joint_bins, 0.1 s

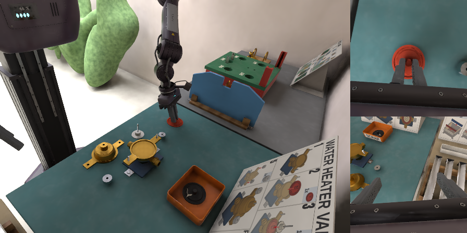R joints -23 127 -44 144 39 -18 -103, 385 -269 194, 74 30 -60, 42 -91 6, 110. L joints 83 64 -120 111 -42 -31 -42, 442 296 21, 33 6 -94, 19 -98 0, 13. Torso joints 745. Base. Camera 799 -279 548, -42 68 -61, 80 59 11

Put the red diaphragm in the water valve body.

128 128 128 128 128 128 128 255 128 128 128 128 128 128 128 27 128 128 128 128
